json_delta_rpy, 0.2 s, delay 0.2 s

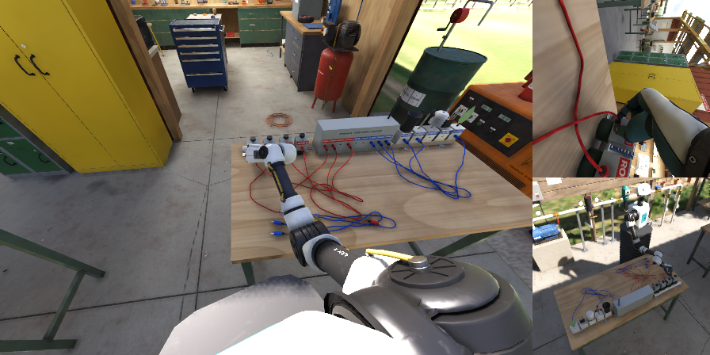R 673 -220 63, 74 -23 -63, 30 96 0, 1, tips 13 36 125, 17 59 127, 7 45 63, -10 43 56, -22 42 51. Base. Head -22 48. Camera 71 -33 635, 61 -25 -75, -37 -93 0

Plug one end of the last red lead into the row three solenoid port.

{"arm": {"position": {"x": 2.0, "y": -0.6, "z": 0.2}, "grip": 0.00}}
